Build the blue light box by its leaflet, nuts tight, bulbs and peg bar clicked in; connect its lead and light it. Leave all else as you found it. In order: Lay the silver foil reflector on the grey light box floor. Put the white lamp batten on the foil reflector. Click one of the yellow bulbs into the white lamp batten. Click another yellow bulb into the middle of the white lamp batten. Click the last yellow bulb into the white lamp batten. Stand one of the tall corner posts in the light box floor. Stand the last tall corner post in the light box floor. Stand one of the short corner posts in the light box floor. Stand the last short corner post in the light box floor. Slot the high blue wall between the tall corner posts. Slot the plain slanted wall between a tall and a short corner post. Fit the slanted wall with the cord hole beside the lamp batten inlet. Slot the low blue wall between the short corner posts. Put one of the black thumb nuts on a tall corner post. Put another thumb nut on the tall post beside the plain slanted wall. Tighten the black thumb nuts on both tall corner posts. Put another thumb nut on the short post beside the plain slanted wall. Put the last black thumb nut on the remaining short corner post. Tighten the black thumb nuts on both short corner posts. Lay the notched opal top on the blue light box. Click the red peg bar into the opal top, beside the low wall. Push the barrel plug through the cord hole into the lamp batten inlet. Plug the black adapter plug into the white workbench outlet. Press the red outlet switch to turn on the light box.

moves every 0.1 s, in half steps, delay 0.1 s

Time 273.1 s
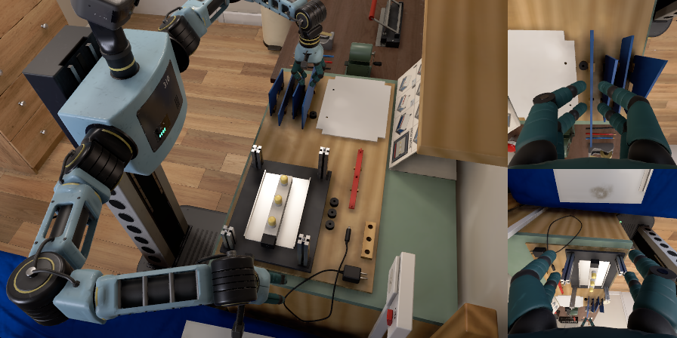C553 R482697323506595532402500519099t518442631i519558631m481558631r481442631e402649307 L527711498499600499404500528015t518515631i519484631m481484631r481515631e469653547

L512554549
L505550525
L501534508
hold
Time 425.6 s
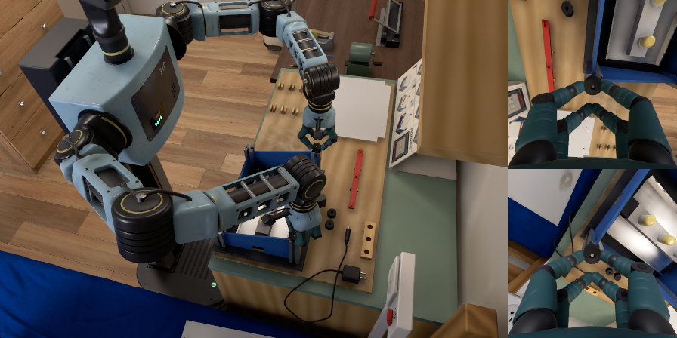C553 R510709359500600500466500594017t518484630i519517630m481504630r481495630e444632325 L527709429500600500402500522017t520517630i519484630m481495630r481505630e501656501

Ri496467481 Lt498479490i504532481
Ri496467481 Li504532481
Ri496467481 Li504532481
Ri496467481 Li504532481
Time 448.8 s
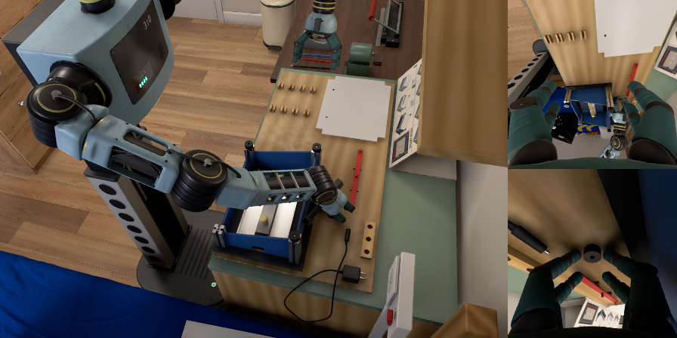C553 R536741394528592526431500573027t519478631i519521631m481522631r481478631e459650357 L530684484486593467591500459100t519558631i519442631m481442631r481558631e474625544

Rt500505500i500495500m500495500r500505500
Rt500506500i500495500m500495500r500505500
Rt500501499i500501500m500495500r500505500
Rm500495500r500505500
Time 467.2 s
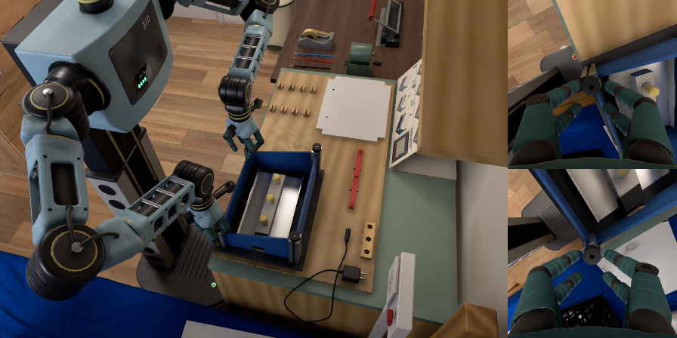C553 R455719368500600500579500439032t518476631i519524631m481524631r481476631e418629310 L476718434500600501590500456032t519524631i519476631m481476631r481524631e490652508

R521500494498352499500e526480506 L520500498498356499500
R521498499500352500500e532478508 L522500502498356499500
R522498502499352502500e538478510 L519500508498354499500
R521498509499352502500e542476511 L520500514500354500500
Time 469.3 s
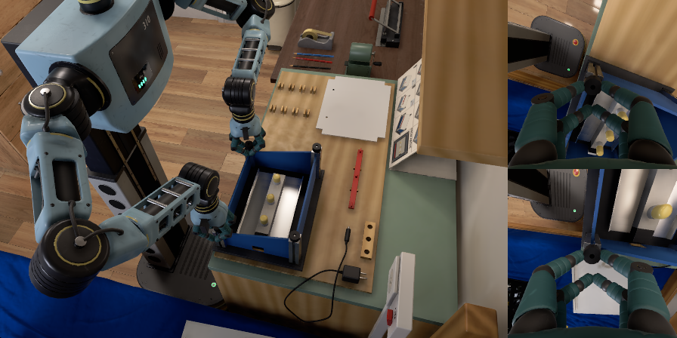C553 R456719367500600500597500476018t518483630i519517631m481507626r481495626e420628310 L477719434500600500600500495018t519517630i519483630m481494626r481506626e488656509

R482498519500648500500t501510497i500486495m500499500r500501500 L479498514500644500500t500489496i500516494m500504499r500496499
R485498521500648500500t501508498i500488496m500500501r500499501 L482498516502644501500t500491497i500514495m500501500r500499500
R491500524500648500500t500506498i500491497m500503501r500497501 L485498519502644501500t500492498i500512496m500499501r500500501
R495500525500648500500t500505499i500493498m500505502r500495502 L489498522500642500500t500494498i500510496m500498501r500502501
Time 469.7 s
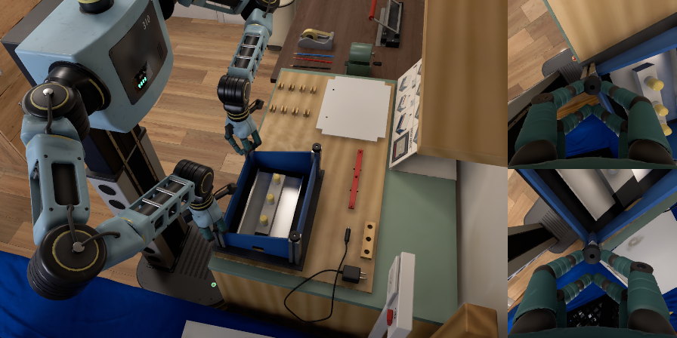C553 R453719369500600500546500411018t519483631i519517631m481508627r481493627e418631310 L474719435500600500564500423018t519517630i519483631m481493627r481507627e492650508

R500500526500648500500t500504499i500495498m500506502r500494502e508526509 L494498523500642500500t500495498i500509497m500497501r500503501
R505500522498648499500t500503500i500496499m500506502r500494502e511524509 L498498524500644500500t500497499i500507498m500495502r500505502
R509500520498646499500t500502499i500496499m500505501r500495501e514520509 L504498524500644500500i500505498m500495502r500505502
R513500519498646499500i500497499 L508500522500644500500i500507498m500497501r500503501
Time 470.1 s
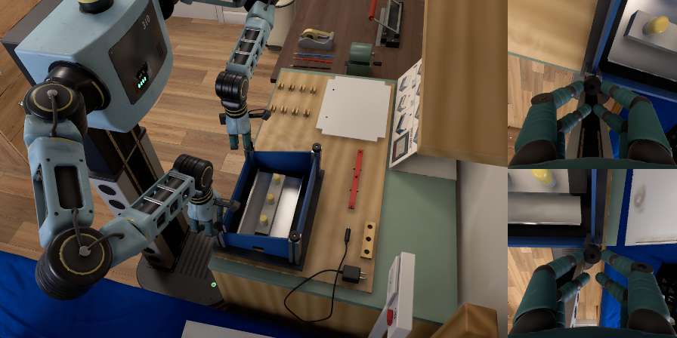C553 R453719373499600500464500407019t518483631i519518631m481513629r481488629e419635311 L473719439500600500488500401019t519517631i519482631m481490628r481509628e494644509

R516500515500648500500m500503500 L513500519500642500500t500495499i500509497m500500499r500500499e516452500
R520500511500648500500t501504499i500492498m500498500r500502500 L516498515500644500500i500510497m500502499r500498499
R521500506500648500500t501508497i500487495m500492497r500508497 L518498512500644500500t500494498i500511496m500503499r500497499
R522500502498648499500t500512496i500481493m500486495r500514495 L519498508501644498500
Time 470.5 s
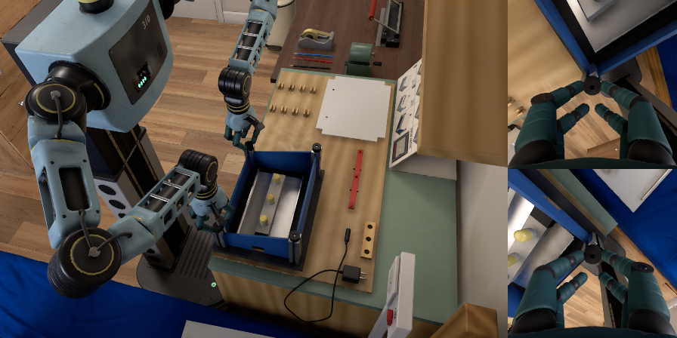C553 R456719376499600500403499475019t518483631i519518631m481515630r481486630e421640313 L475719442500600499413500450019t519517631i519482631m481489628r481511628e497634510

R521500496498648499500t500511496i500482493r500511495 L522498502501642498500i500510497m500501500r500499500
R519498492500646497500t500509497i500485494m500496498r500504498e493512502 L521498496501642498500t500495498i500509497m500499500r500501500
R517498488501646498500t500506498i500488496m500502501r500498501 L521498494500644500500t500496499i500508498m500498501
R514498483501646498500t500505499i500491497m500504502r500495502 L519498490500644500500i500507498r500502501
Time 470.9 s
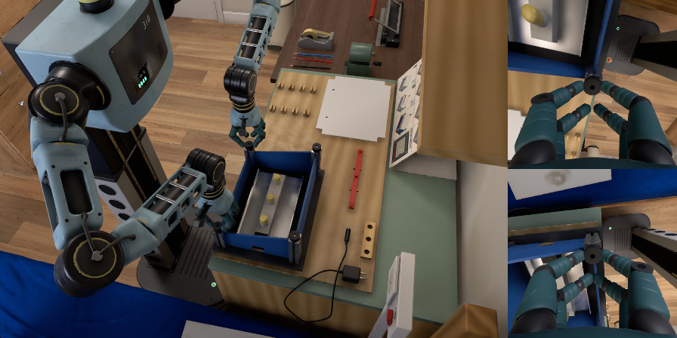C553 R460719376499600500412500547018t518483630i519518631m481507627r481494627e420643314 L478719443500600500402500519019t519517631i519482631m481490628r481510628e499630508

R511500480500648500500t500504499i500493498m500505502r500494502 L517498485500644500500i500509497m500499500r500501500
R506500479500648500500t500503499i500494498m500505502r500495502 L512500482500644500500t500495498m500501500e513464456
R502500478500640500500i500495498m500505501r500496501 L508500481500636500500i500508497m500501500
R500500484500600500500 L504500485500598500500m500499500
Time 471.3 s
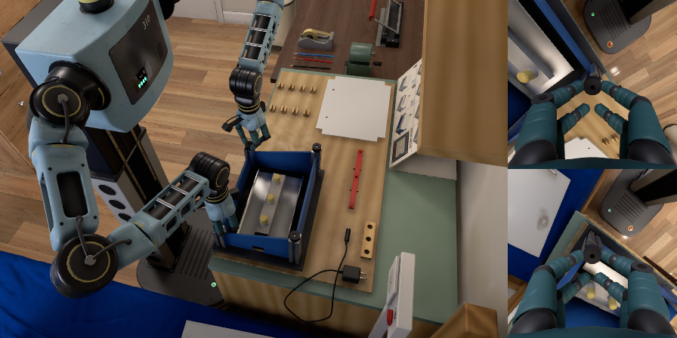C553 R462719373500600500476500597019t518482631i519518631m481512629r481489629e417645314 L482719441500600500448500585019t519518631i519482631m481489629r481511628e501624503

Rt500505499i500492498m500499500r500501500 L501498493t500493498i500510496m500502499r500498499
R498498499498520499500t500508498i500487496m500494498r500506498 L498498499500520500500t500491497i500512495m500505498r500495498
Rt500510497i500484494m500491497r500509497 Lt500490496i500515494m500507497r500493497
Rt500509497i500486495m500494498r500506498
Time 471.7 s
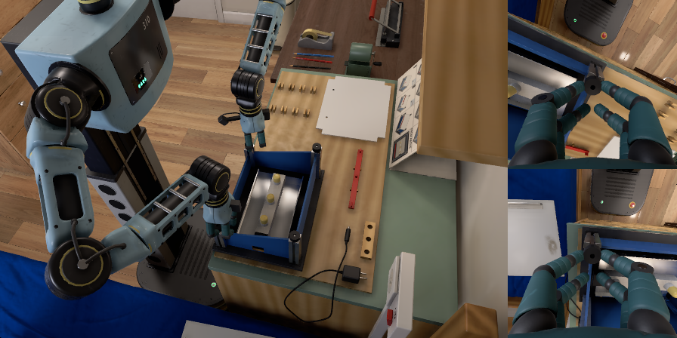C553 R462719370500600500519500598019t518483631i519518631m481512629r481489629e415645314 L482719439500600500488500599019t519518631i519483630m481491628r481509628e502621499

R499500502500500500500t500506498i500490496m500501500r500499500 Lt499491497i500514495m500502499r500498499
Rt500503499i500495498m500502500r500498500 L499498502500498500500t500496499i500507498m500501500r500499500
R499500502500496500500t500501500i500499500m500501500r500499500 L499498502500496500500t501500500i500500499m500499500r500501500
R500498503500486500500t500498500i500502500m500502500r500498500e508494499 L497498503500486500500t500502500i500498500m500497500r500503500
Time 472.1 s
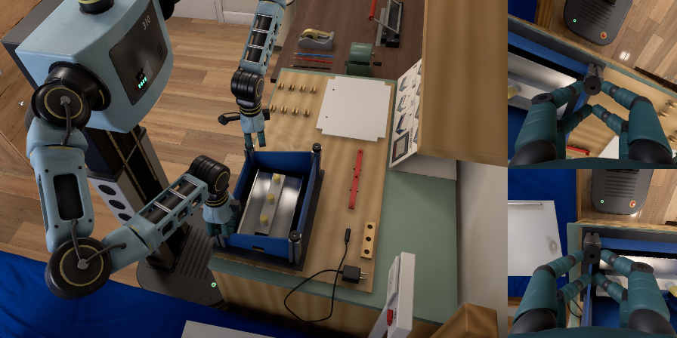C553 R462719370500600500520500598019t518483631i519518631m481509628r481492627e414645314 L482719439500600500488500599019t519518630i519483631m481493627r481507627e502621499

R501498506500472500500t500496500i500504500m500504501r500496501 L498498506500472500500t500504500i500496500m500496500r500505500
R498500512500444500500t500493500i500506500m500509502r500490502 L495498509500444500500t500505500i500495500m500490502r500509502
R496500517500406500500t500495500m500510503r500489503 L493500515500410500500t500504500m500489503r500511503
R492500522500376500500i500502500m500509502r500490502 L488500518500380500500m500489503r500510503
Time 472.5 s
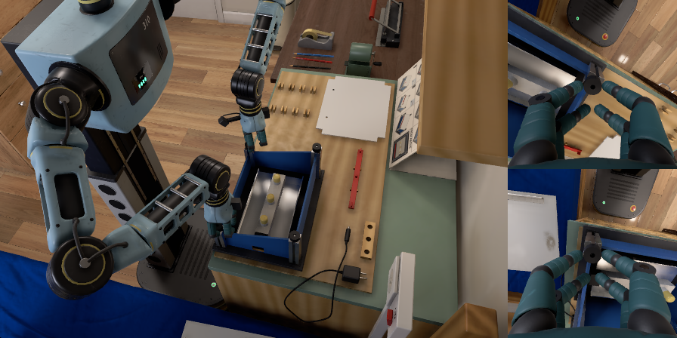C553 R462719371500600500506500600027t518478631i519522631m481513628r481488628e416645314 L482719440500600500474500597027t519522631i519479631m481488627r481512627e502622501

R489498522500360500500m500507502r500493502e523490503 L485500519501364498500r500508502
R486498520500356500500r500495501e522486502 L482500516501358498500m500495501
R482498516500354500500e518482500 L480500512498358499500m500497501r500503501
R479500514500354500500 L477500509498356499500
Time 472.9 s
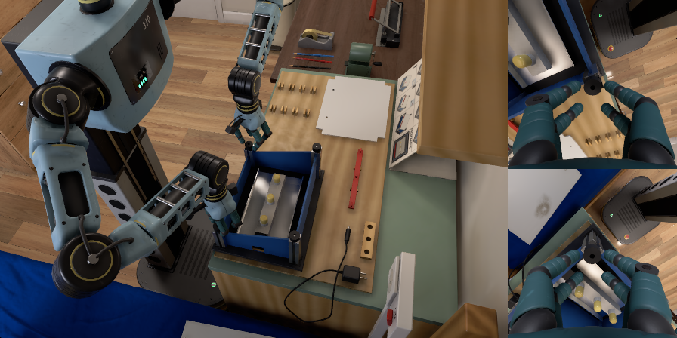C553 R461719374500600500437500578032t518475631i519524631m481522631r481478631e419644314 L480719442500600500417500555031t519524631i519476631m481478630r481522630e500626506

R476500511500352500500m500501500 L475498503500356500500
R475498505500352500500 L476498498500356500500
R474498500500354500500 L477500494500356500500
R477498494500354500500 L479500491498356499500e489538501
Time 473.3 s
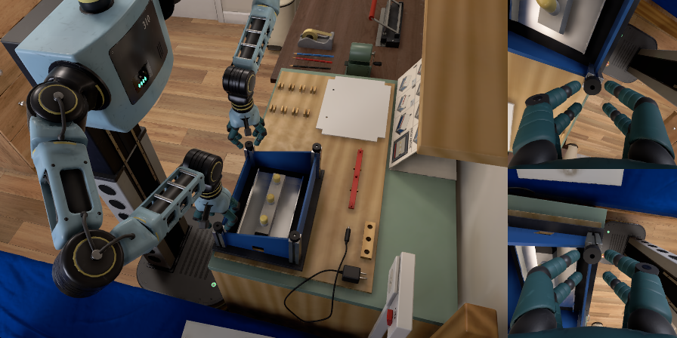C553 R458719376500600500400500504032t518475631i519524631m481524631r481476631e420641314 L477718443500600500403500477032t519524631i519476631m481476631r481524631e498633509

R478500489500354500500e498474490 L481500485498356499500
R480500486500352500500e496474492 L484500482498358499500
R484500482500352500500e495470491 L488500480500358500500
R488500480500354500500e495470491 L494500479500356500500
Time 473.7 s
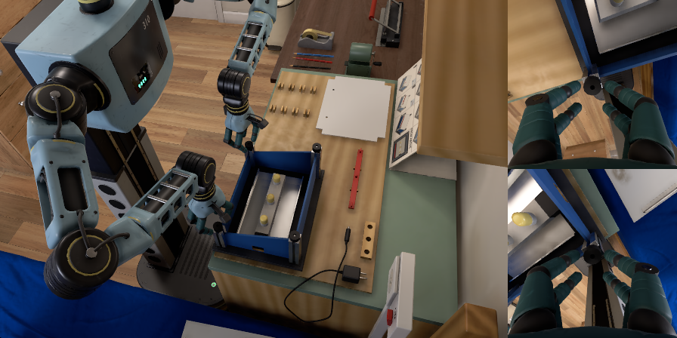C553 R454719375500600500430500428032t518475631i519524631m481524631r481476631e420637312 L474719441500600500451500413032t519524631i519476631m481476631r481524631e496640510

R492498478500354500500 L499500479500356500500
R496498479500354500500 L504500480500356500500
R502498478500352500500 L506498479500358500500
R508498481500352500500 L511500483498356499500
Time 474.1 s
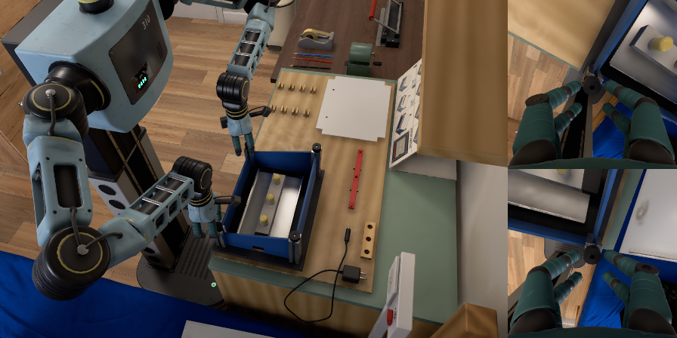C553 R453719371500600500507500400032t518475631i519524631m481524631r481476631e418633310 L473719437500600500531500405032t519524631i519476631m481476631r481524631e493647509

R512500482500352500500 L514500486500356497500
R515500484500354500500e516474500 L518500491501356498500
R519500490500354500500 L521500494500358500500
R521498494500354500500 L520500498498358499500
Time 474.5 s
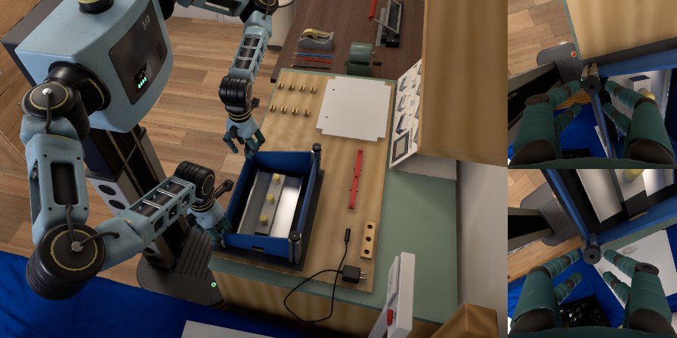C553 R455719368500600500579500439032t518475631i519524631m481524631r481476631e418629310 L476719434500600500591500458032t519524631i519476631m481476631r481524631e490653508

R523498498498352499500 L520500504498356499500e478526511
R520498504498352499500 L519500508498356499500e479524514
R519498508500352500500 L518498512500356500500
R515498510499378502500 L516500513500382500500
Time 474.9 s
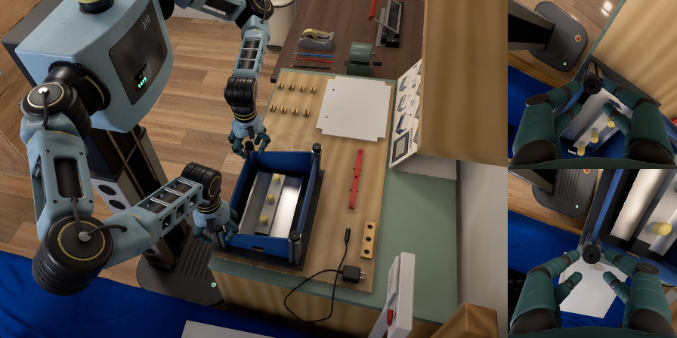C553 R458719367500600500598500519032t518475631i519524631m481524631r481476631e423626311 L479719434500600500592500538032t519524631i519476631m481476631r481524631e486658510

R511500506499424502500 L510500510500426500500
hold
hold
hold
